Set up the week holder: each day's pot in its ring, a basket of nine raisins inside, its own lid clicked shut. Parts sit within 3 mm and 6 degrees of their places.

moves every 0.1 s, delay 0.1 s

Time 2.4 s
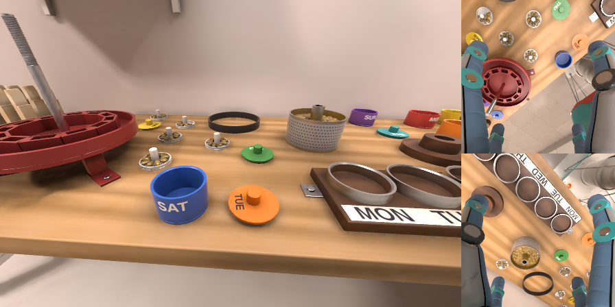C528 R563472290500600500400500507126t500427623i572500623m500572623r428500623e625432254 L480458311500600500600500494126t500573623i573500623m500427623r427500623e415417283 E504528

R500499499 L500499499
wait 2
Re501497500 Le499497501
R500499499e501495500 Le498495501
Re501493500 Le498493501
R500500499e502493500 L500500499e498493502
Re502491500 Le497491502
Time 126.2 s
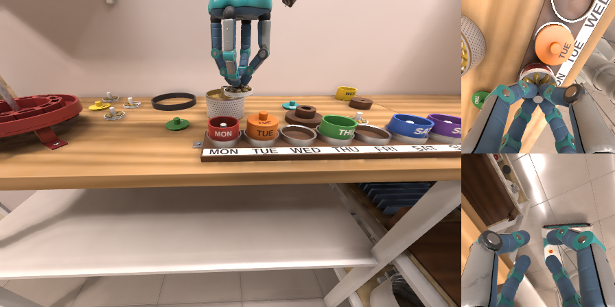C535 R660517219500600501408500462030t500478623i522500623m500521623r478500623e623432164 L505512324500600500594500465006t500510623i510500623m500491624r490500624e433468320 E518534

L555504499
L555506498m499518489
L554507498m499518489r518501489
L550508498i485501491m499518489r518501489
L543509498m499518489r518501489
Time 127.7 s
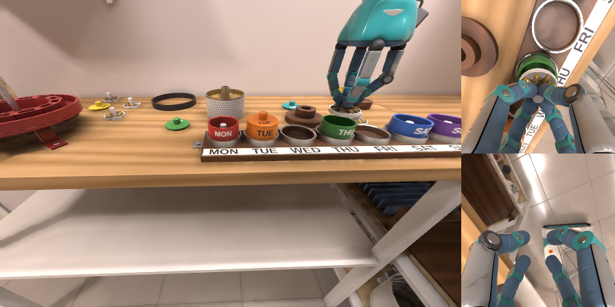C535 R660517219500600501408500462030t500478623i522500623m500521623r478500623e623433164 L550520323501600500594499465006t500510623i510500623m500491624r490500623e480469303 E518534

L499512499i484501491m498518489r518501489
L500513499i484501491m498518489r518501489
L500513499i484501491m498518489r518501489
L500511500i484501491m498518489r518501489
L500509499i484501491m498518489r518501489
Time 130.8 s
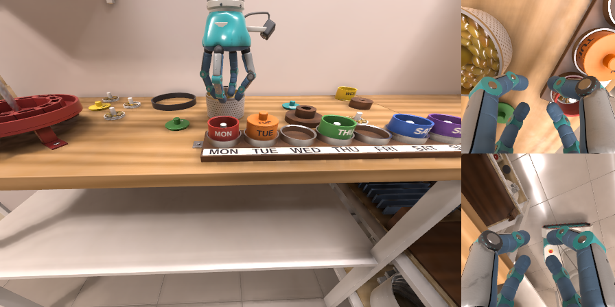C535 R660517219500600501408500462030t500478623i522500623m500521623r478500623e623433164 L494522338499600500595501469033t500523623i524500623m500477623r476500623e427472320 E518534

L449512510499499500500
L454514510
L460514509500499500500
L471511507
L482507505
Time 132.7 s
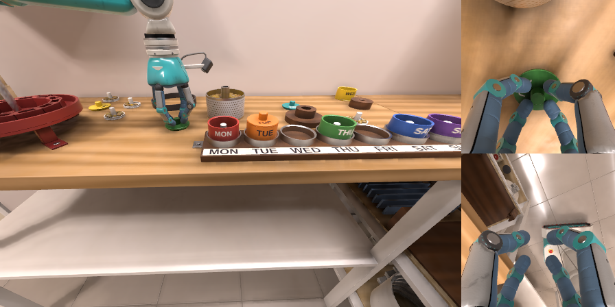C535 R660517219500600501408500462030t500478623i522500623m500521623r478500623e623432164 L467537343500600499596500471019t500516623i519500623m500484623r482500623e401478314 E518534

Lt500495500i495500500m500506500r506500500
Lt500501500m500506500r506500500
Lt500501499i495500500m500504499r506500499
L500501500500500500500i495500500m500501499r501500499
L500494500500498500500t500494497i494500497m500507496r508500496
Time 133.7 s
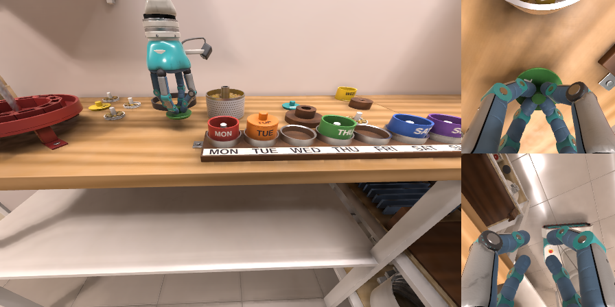C535 R660517219500600501408500462030t500478623i522500623m500521623r478500623e623433164 L470528342500600500600500493010t500513623i513500623m500490623r489500623e403474315 E518534

L517487495500481500500t500483490i477500485m500524484r524500484
L518489495500481500500
L518491495500481500500t500482489i476500484m500525483r525500483
L519492494500481500500
L519494494500481500500t500481488i475500483m500526482r526500481
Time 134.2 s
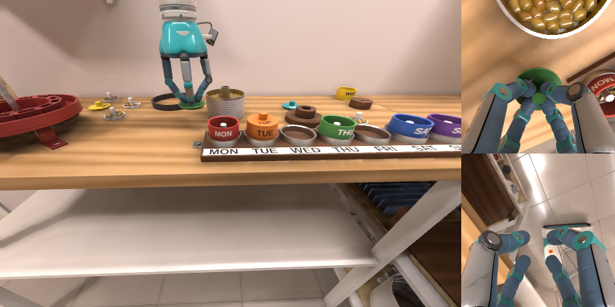C535 R660517219500600501408500462030t500478623i522500623m500521623r478500623e623432164 L478524340500600500597500524010t500513623i513500622m500490623r490500623e409473317 E518534

L518494495500481500500
L518495495500481500500t500480488i474500482m501527481r527500481
L518495495500481500500t500480487r527500480
L517495495500481500500i473500481m501528480r528500480
L517495495500482500500t500479486m501528479r528500479
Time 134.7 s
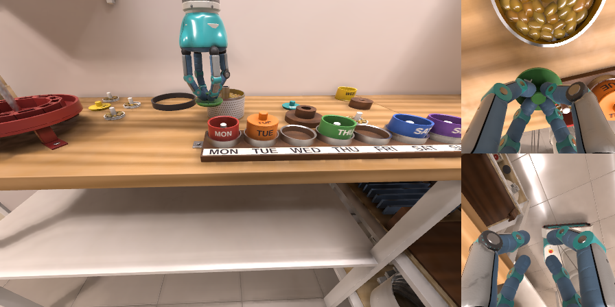C535 R660517219500600501408500462030t500478623i522500623m500521623r478500623e623432164 L488521337500600500582500557009t500513623i513500622m500490623r490500623e418473319 E518534

L517496495500482500500i473500480
L517495495500481500500i472500480m501529478r529500478
L517495495500481500500t500478486m501529478
L517495495500481500500
L517495496500481500500
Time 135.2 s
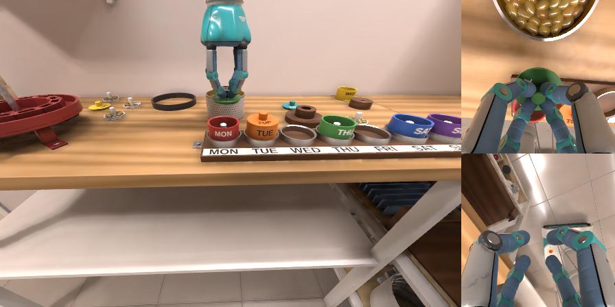C535 R660517219500600501408500462030t500478623i522500623m500521623r478500623e623433164 L498520335500600500558500581009t500513623i513500622m500490623r490500623e426472320 E518534

L517495496500481500500
L517495496500481500500
L516496495500482500500m501529478
L516496495500482500500m501529478
L517496496500481500500t500478485m501529478
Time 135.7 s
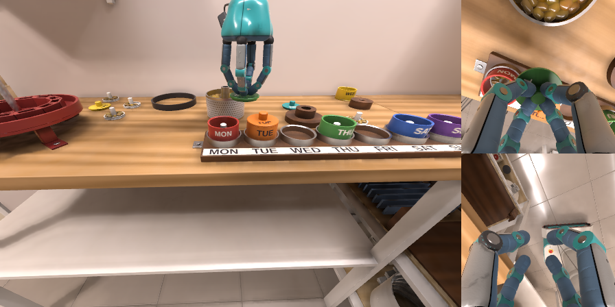C535 R660517219500600501408500462030t500478623i522500623m500521623r478500623e623432164 L507518333500600500527500596009t500513623i513500622m500490623r490500623e435472320 E518534

L517496496500481500500m501529478
L517496495500481500500m502529478
L517496495500481500500m502529478
L517496496500481500500m502529478
L518497496500482500500m502529478
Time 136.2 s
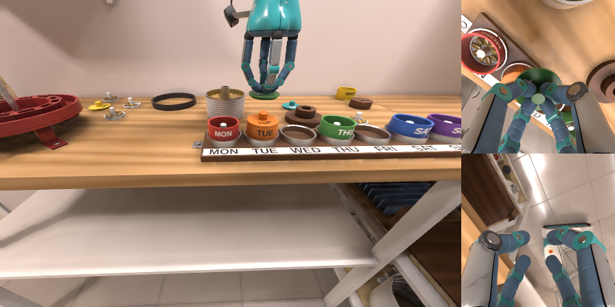C535 R660517219500600501408500462030t500478623i522500623m500521623r478500623e623433164 L516516331500600500491500600009t500513623i513500622m500490623r490500623e444471319 E518534

L518497495500482500500m502529478
L518498495500481500500m502529478
L516498496500482500500m502529478
L510498497500489500500m502529478
Lt501478485m502529478
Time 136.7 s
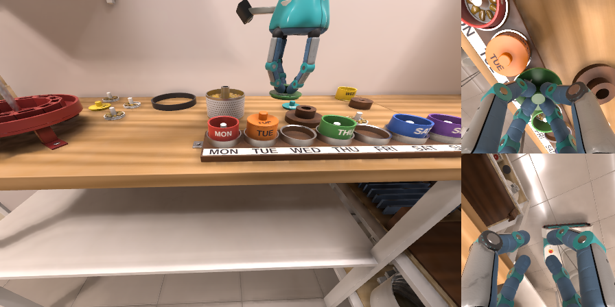C535 R660517219500600501408500462030t500478623i522500623m500521623r478500623e623432164 L525516329500600500460500591009t500513623i513500622m500490623r490500623e454470317 E518534

Lt501478485m502529478
Lt501478485m502529478
L501499499500499500500t501478485m502529478
L508499498501492500500t501478485m502529478
L515499496501486500500t501478485m502529478
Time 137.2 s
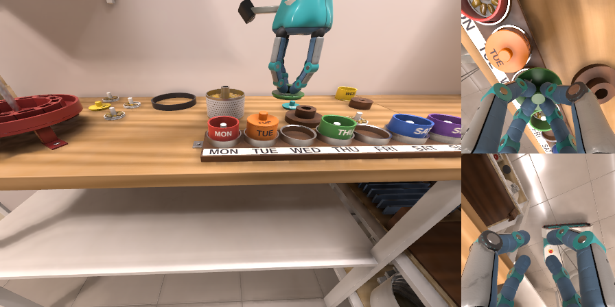C535 R660517219500600501408500462030t500478623i522500623m500521623r478500623e623432164 L526516329500600500457500590009t500513622i513500622m500490623r490500623e455470317 E518534

L519500495500482500500t501478485m503529478
L519500495500481500500t501477485m503529478
L519501495500481500500t501477485m503529478
L519501494500481500500t501477485m503529478
L520503494500481500500t501477485m503529478
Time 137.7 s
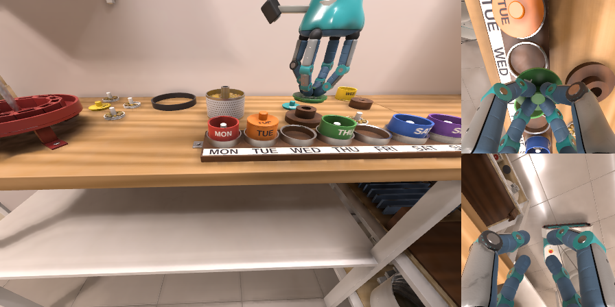C535 R660517219500600501408500462030t500478623i522500623m500521623r478500623e623432164 L536517327500600500429500571009t500513623i513500622m500490623r490500623e465469313 E518534

L521504494501482500500t501477485m503529478
L521505494501482500500t501477485m503529478
L520506494500482499500t501477485m503529478
L517506495500484499500t501477485m503529478
L513505497500488500500t501477484m503529478
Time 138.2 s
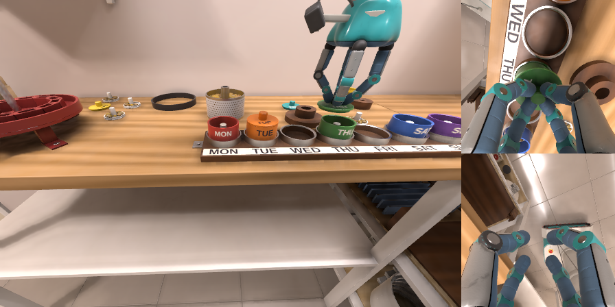C535 R660517219500600501408500462030t500478623i522500623m500521623r478500623e623433164 L547520324500600500410500543009t500513623i513500622m500490623r490500623e476470306 E518534

L507503498500494500500t501477484m503529478
Lt501477484m503529478r529499478
Lt501477484m503529478r529499478
Lt501477484m503529478r529499478
L500499499t501477484i472499481m503529478r529499478
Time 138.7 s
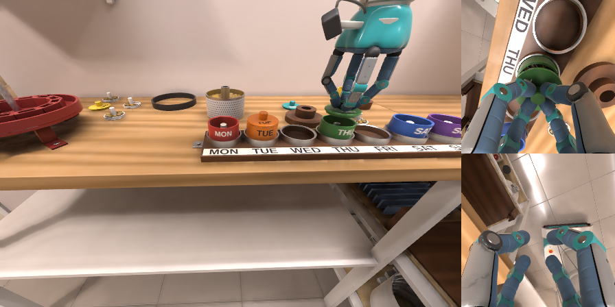C535 R660517219500600501408500462030t500478623i522500623m500521623r478500623e623432164 L550521323500600500407500536009t500513622i513500622m500490623r490500623e480470303 E518534

L500504499t501477484i472499481m503529478r529499478
L500508500t501477484m503529477r529499478
L500508500t501477484i472499480m503529477r529499478
L500507499t501477484i472499480m503529478r529499478
L500508499t501477484i472499480m504529478r529499478
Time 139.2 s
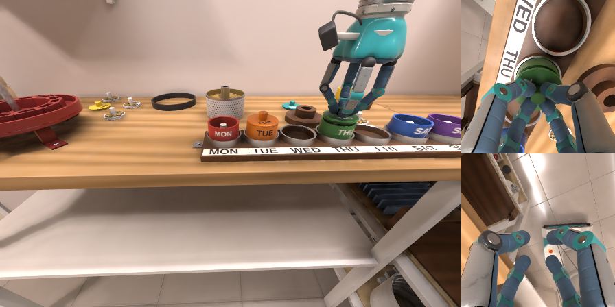C535 R660517219500600501408500462030t500478623i522500623m500521623r478500623e623432164 L550525323500600500407500536009t500513622i513500623m500490623r490500623e481472303 E518534

L500509499t501477484i472499480m504529477r529499478
L500511500t501477484i472499480m504529478r528499479
L500514500t501477484i473499482m504529478r528499479
L500515500t500479486i471500479m500530477r529500477
L500513500
